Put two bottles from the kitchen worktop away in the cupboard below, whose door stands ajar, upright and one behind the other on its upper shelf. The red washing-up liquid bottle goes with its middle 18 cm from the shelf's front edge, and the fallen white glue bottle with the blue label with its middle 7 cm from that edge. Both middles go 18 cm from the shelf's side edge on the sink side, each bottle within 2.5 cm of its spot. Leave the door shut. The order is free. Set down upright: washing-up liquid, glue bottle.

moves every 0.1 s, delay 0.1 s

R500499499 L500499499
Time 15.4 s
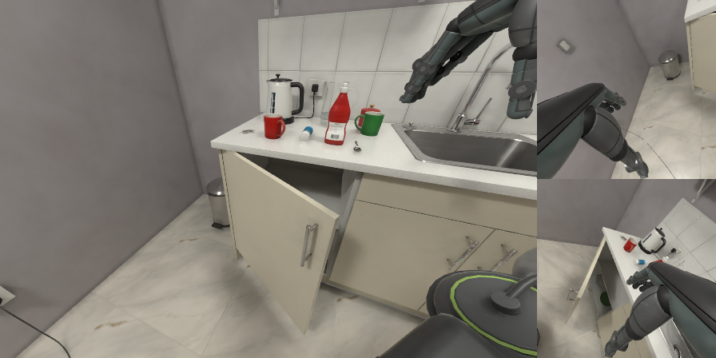C532 R573509326500600500458500591114t518487647i525624648m505625649r485625645l467623622e651507287 L370534273500600500542500409114t518513647i525376648m505376649r485375645l467377622e377481163

R500498499e500498500 L500497499
R500493499e500494500 L500493499e500493500
R500486499e500488502 L500486499e500487500
R500478499e500478498 L500478499e500479500
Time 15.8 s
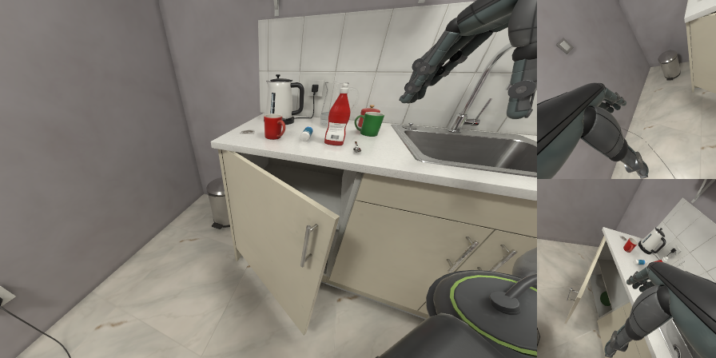C532 R573509326500600500458500591114t518487647i525624648m505625649r485625645l467623622e651507287 L370534273500600500542500409114t518513647i525376648m505376649r485375645l467377622e377481163

R500470498e499468488 L500471499e502472500
R500465498e498461481 L500466498e504468500
R500465498e498461483 L501465498e504467500
R500467499e499466492 L501467498e502469500
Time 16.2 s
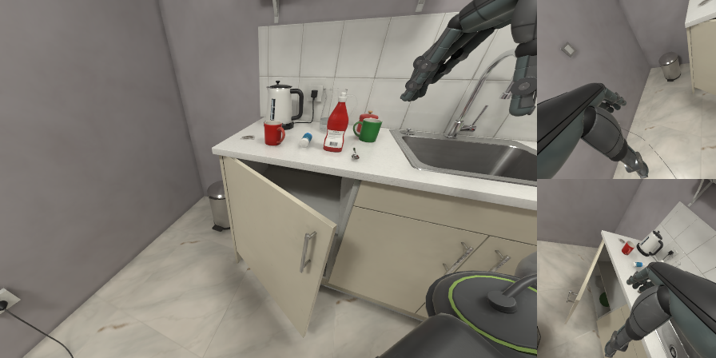C532 R573508325500600500458500591114t518487647i525624648m505625649r485625645l467623622e651506284 L370533273500600500542500409114t518513647i525376648m505376649r485375645l467377622e377481163

R500470499e500470500 L500470499e501470500
R500471500e500472502 L500471500e500471500
R500471499e500472501 L500471500e500471500
R501470498e500472501 L500471499e500472500
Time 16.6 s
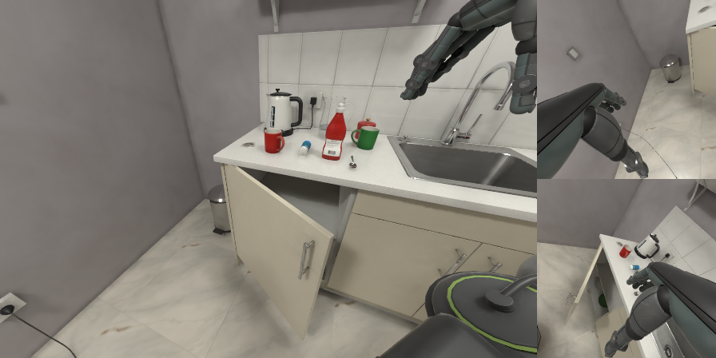C532 R573508326500600500458500591114t518487647i525624648m505625649r485625645l467623622e651505282 L370533273500600500542500409114t518513647i525376648m505376649r485375645l467377622e378481163

R501469498e500470497 L500470498e500471500
R501470499e500472500 L500471498e500472500
R500471499e500471500 L500471499e500472500
R500472499e500472502 L500472499e500472500
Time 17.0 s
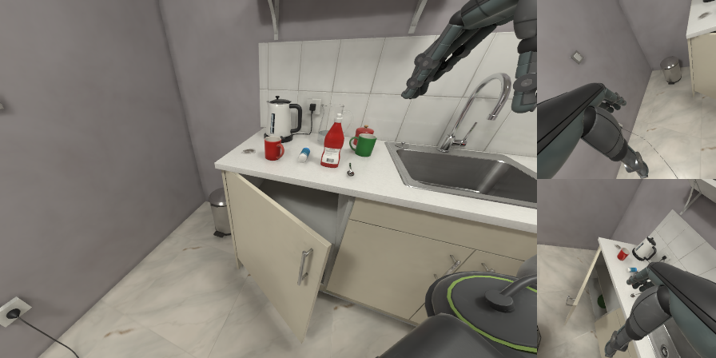C532 R573507326500600500458500591114t518487647i525624648m505625649r485625645l467623622e651504281 L370533273500600500542500409114t518513647i525376648m505376649r485375645l467377622e378481163

R500472499e500472502 L501472499e500472500
R500473499e501476507 L501473499e498473500
R500478499e502484523 L501477499e495475500
R500484499e502491522 L500484499e495482500
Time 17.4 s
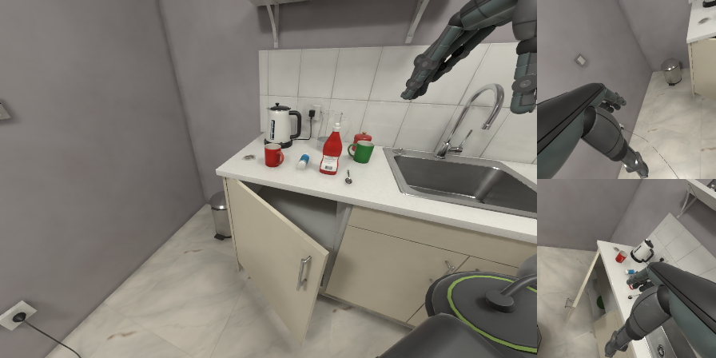C532 R573508326500600500458500591114t518487647i525624648m505625649r485625645l467623622e651505282 L370533273500600500542500409114t518513647i525376648m505376649r485375645l467377622e378481163

R500492499e501496515
hold
hold
hold
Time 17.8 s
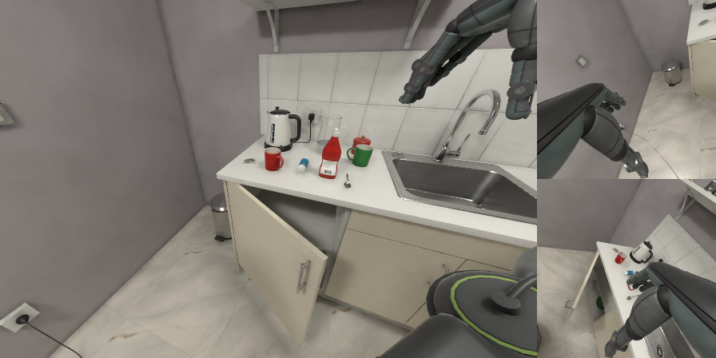C532 R573509326500600500458500591114t518487647i525624648m505625649r485625645l467623622e651507287 L370535273500600500542500409114t518513647i525376648m505376649r485375645l467377622e377481163

hold
hold
R500502512498501501500t500501500i500499500m500499500r500499500l500499501
R500505525495503502500t500505501i500495501m500495500r500495500l500497502
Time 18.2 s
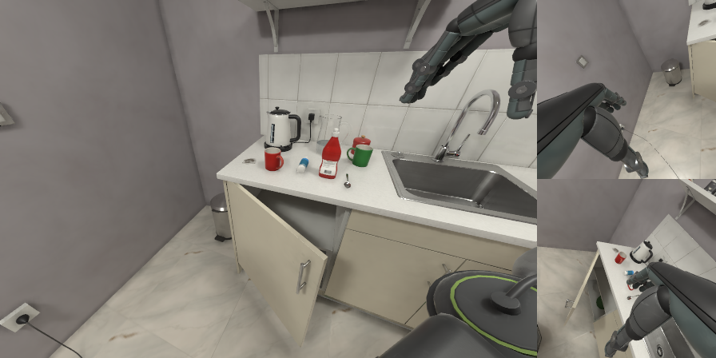C532 R573509326500600500458500591114t518487647i525624648m505625649r485625645l467623622e651507287 L370534273500600500542500409114t518513647i525376648m505376649r485375645l467377622e377481163

R500510539493504503500t500508501i500492501m500492500r500492500l500494503
R501513547491505504500t500510501i500491500m500490500r500490500l500493504
R502515550491506505500t500510500i500490500m500489500r500490500
R503515548492506506500t500504500i500496500m500495500r500495500l500496502
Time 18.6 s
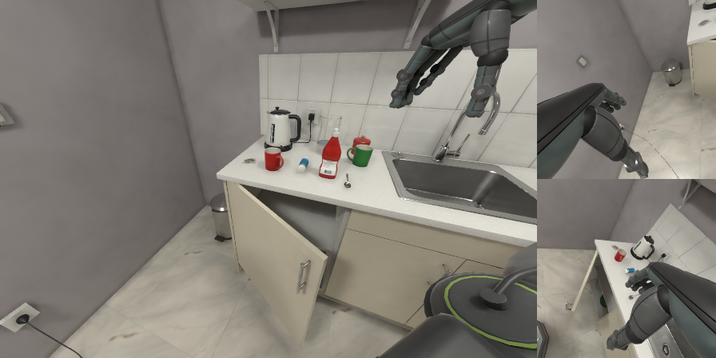C532 R573512337496600492462506592099t518497648i525614649m505615649r485615645l467615627e650508293 L370535273500600500542500409114t518513647i525376648m505376649r485375645l467377622e377480163

R504514543494505506500t500503500i500496500m500495500r500496500l500498501
R504513540495505506500t500503500m500499500l501497501e498512522
R504514539495504506500t500499500i500501500r500499500l500501500e498499504
R505515539495505506500t500499500i500501500r500499500l500499500e498499502
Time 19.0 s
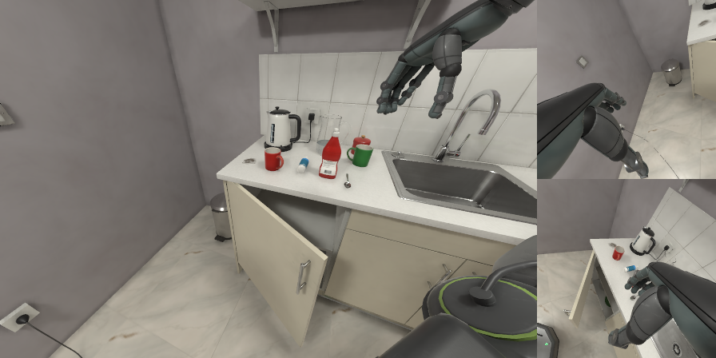C532 R573517350490598484466512593090t518502648i525609649m505609649r485610645l467612628e649512302 L370534273500600500542500409114t518513647i525376648m505376649r485375645l467377622e377481163

R506515539496505507500t500508500i500495500m500497500e499510513
R506517541496506508500t500502500i500499500m500499500e499512515
R508519544496506510500t500505500i500498500m500498500e499505509
R510523550496506512500t500497500i500502500m500501500e499501505
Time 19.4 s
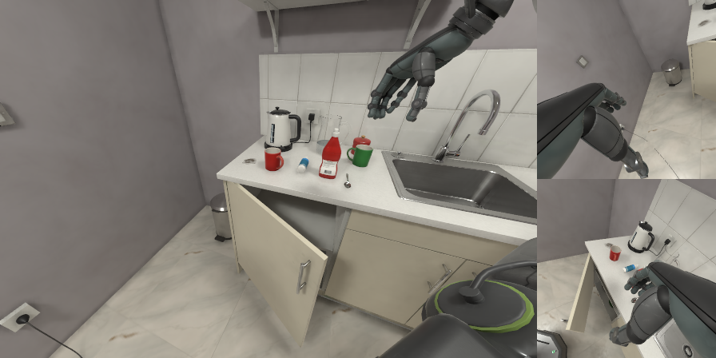C532 R575522364480595478470515594084t518505648i525607649m505608649r485610645l468607630e648513304 L370534273500600500542500409114t518513647i525376648m505376649r485375645l467377622e377481163

R512526554496507514500e500509508
R513527552497508515500e501512512
R512525546498508514500e501514510
R511522539499507512500e502515509
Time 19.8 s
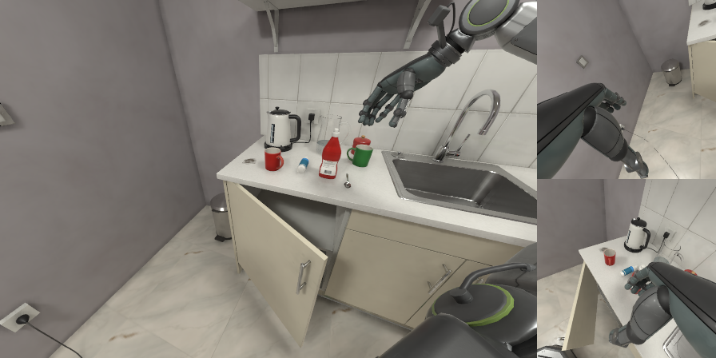C532 R578531381464590474474517595087t518503648i525608649m505609649r485609645l468607630e648516307 L370534273500600500542500409114t518513647i525376648m505376649r485375645l467377622e377481163

R511519532500506511500e501506505
R510518529500506510500e501505502
R511520530501507511500e501502500
R513523534501508514500e501503500
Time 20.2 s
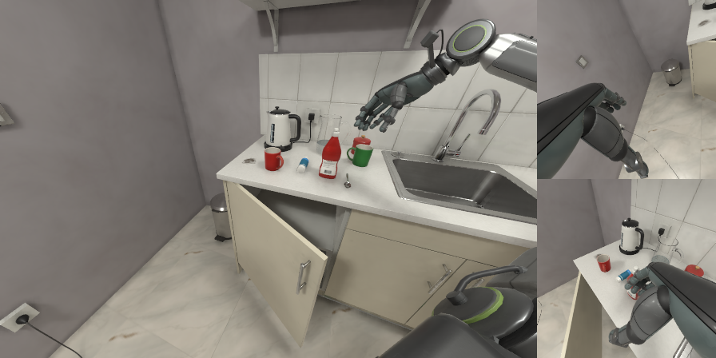C532 R580537392452584475479516596087t518503648i525608649m505609649r485609645l468607630e648519308 L370534273500600500542500409114t518513647i525376648m505376649r485375645l467377622e377481163

R516527538502510516500
R518530541502511518500
R519534542504512520500
R519537544505513522500
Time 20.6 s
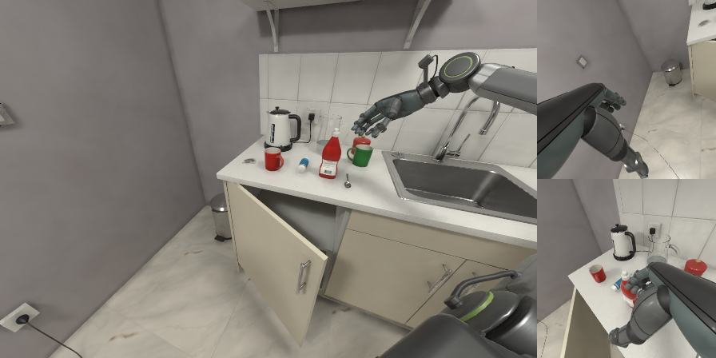C532 R584546405436574482486512598087t518503648i525608649m505609649r485609645l468607630e649522309 L370534273500600500542500409114t518513647i525376648m505376649r485375645l467377622e377481163

R520540543505515522500
R519539541506515523500
R517536535506515521500
R514531528506513519500
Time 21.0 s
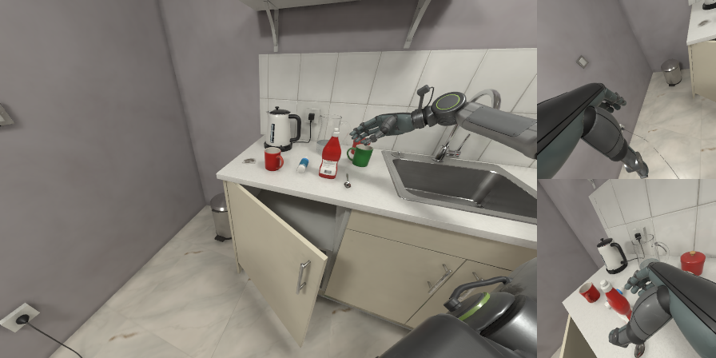C532 R590558419418557496498505600087t518503648i525608649m505609649r485609645l468607630e652538312 L370534273500600500542500409114t518513647i525376648m505376649r485375645l467377622e376481163

R510524520505511514500
R507517514504508511500
R504510508502506506500
hold
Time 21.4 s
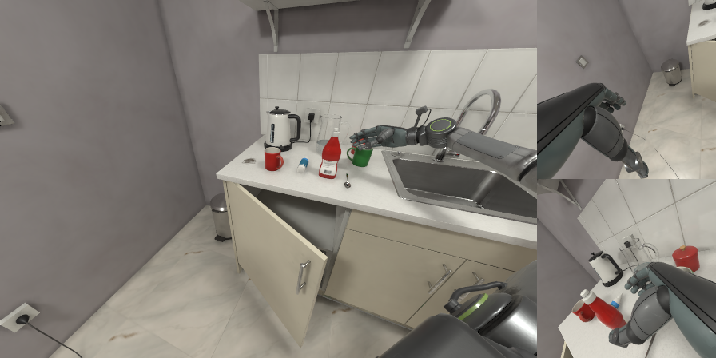C532 R593565427410542508509500600087t518503648i525608649m505609649r485609645l468607630e653550313 L370534273500600500542500409114t518513647i525376648m505376649r485375645l467377622e376481163

R501501500
hold
hold
hold
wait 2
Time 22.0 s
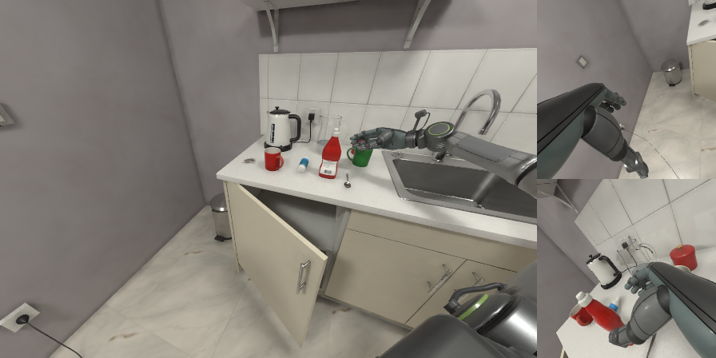C532 R593566428409541510511500599087t518503648i525608649m505609649r485609645l468607630e654552313 L370534273500600500542500409114t518513647i525376648m505376649r485375645l467377622e376481163

R499497497
R498496496
hold
R499497497
hold
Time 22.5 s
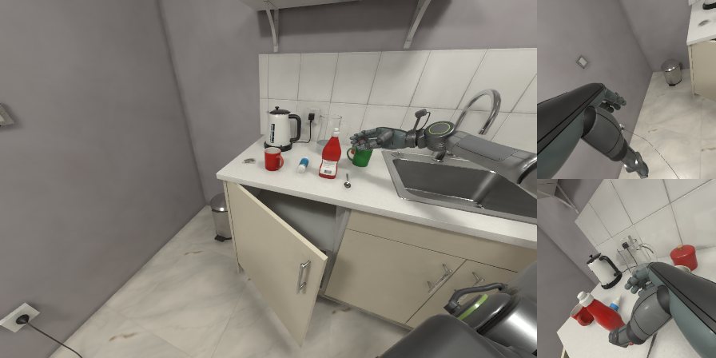C532 R593565428409541510511500599087t518503648i525608649m505609649r485609645l468607630e654551312 L370534273500600500542500409114t518513647i525376648m505376649r485375645l467377622e376481163

hold
R490504499500501501500
R480510500500503501500
R470516500501505500500
R466518501501506500500
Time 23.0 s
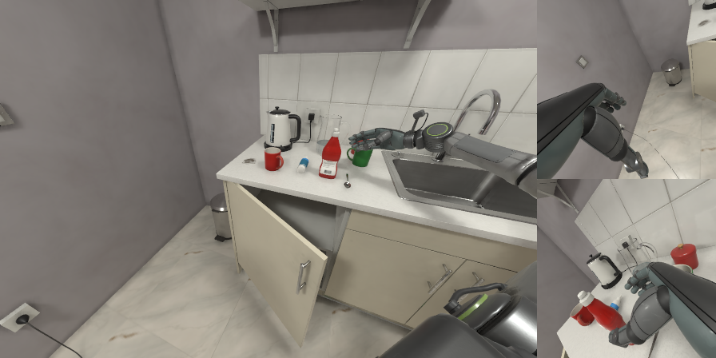C532 R591567428409541511512501599087t518503648i525608649m505609649r485609645l468607630e654553312 L370534273500600500542500409114t518513647i525376648m505376649r485375645l467377622e376481163

R464519501501506500500
R465518501501506500500i500499500m500498500r500498500l499499500
R468516500500505500500t500503500i500496500m500495500r500495500l499496500
R473513500500504500500r500495500l499497500
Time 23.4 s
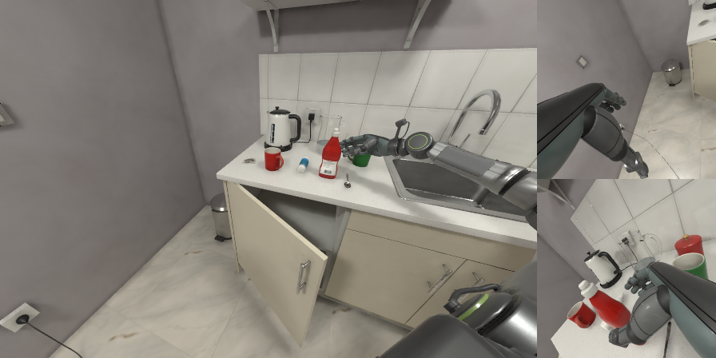C532 R580573429410541517519500598087t518503648i525608649m505609649r485609645l468606630e653561314 L370534273500600500542500409114t518513647i525376648m505376649r485375645l467377622e377481163

R478510500500504500500t500503500i500496500m500495500r500495500l499500499
R483508500t500503500i500496500m500495500r500495500l499503498
R489504499501502500500t500503500i500496500m500495500r500495500l499504498
Rt500504500i500496500m500495500r500495500l499509498
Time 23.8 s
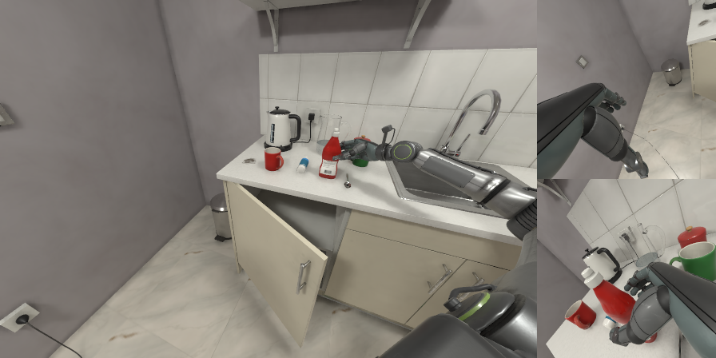C532 R572578429411541521523500597078t518506648i525603649m505602649r485603645l468598632e651569316 L370534273500600500542500409114t518513647i525376648m505376649r485375645l467377622e377481163

Rt500504500i500496500m500495500r500495500
Rt500504500i500496500m500495500r500495500
Rt500504500i500495500m500495500r500495500
Rt500504500i500495500m500495500r500495500
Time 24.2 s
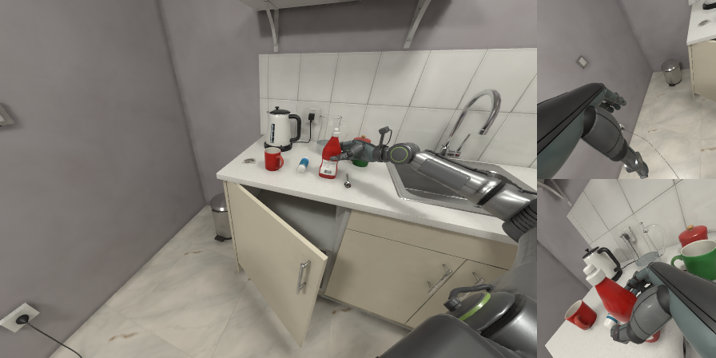C532 R571578429411540522524500597068t518511648i525598649m505596649r485596645l467605630e651570316 L370534273500600500542500409114t518513647i525376648m505376649r485375645l467377622e377481163

Rt500504500i500495500m500495500r500495500
Rt500504500i500495500m500495500r500495500
Rt500504500i500495500m500495500r500495500
Rt500504500i500495500m500499500r500495500
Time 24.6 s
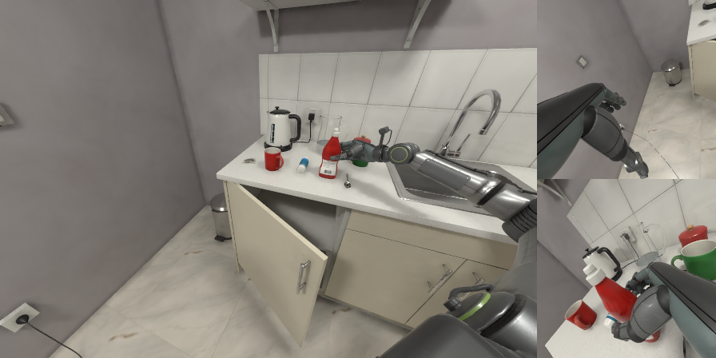C532 R571578429411540522524500597057t518516648i525592649m505590649r485590645l467605630e651570316 L370534273500600500542500409114t518513647i525376648m505376649r485375645l467377622e377481163

Rt500504500i500494500m500501500r500495500
Rt500505500i500494500m500501500r500495500
Rt500505500i500500499r500495500
Rt500500499i500501500r500495500
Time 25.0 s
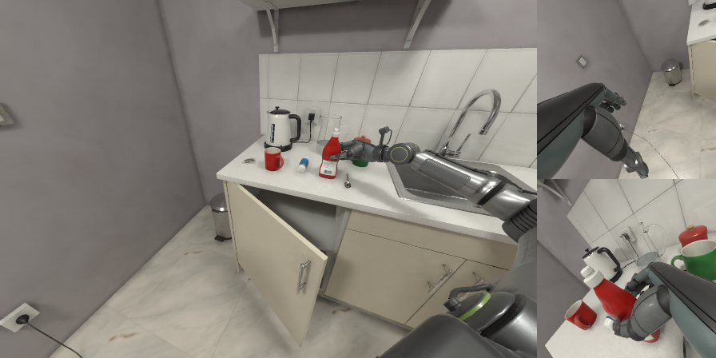C532 R571578429411540522524500597050t518520648i525586650m505589649r485584645l467605630e651570316 L370534273500600500542500409114t518513647i525376648m505376649r485375645l467377622e377481163

Rt501514497i500490498m500495499r500498500
Rt502529493i500482497m500491498r500496499l500501500
R499494497t503541488i499476494m500489497l500499500
R498487496r500496499l500499500
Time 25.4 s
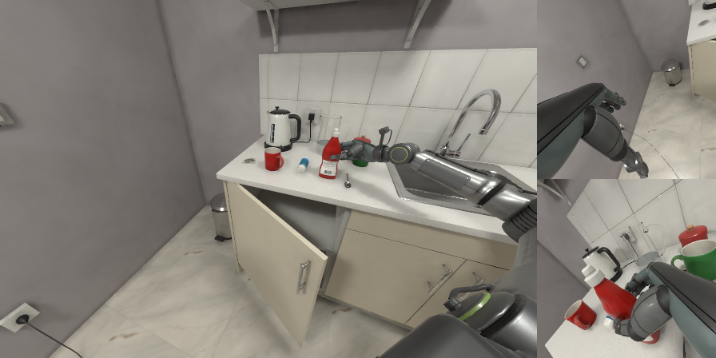C532 R571578429411540522524500597045t518523648i525586649m505586649r485581645l467605630e651570316 L370534273500600500542500409114t518513647i525376648m505376649r485375645l467377622e377481163

R497479494t503540487i499475493m500490497r501493498
R497473492t504539487l500499500
R497471491
R498475492l500499500
